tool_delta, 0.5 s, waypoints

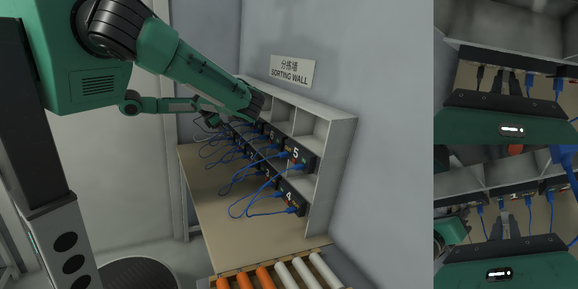R 41 433 1081, 55 82 16, 28 0 -96, 15. L 56 497 1232, 54 83 15, 28 -1 -96, 15. Base. Camera 605, 0 42 91, 100 -1 0

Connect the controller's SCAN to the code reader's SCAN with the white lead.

R502499506500499500485 L498499499501503500485 B501500499
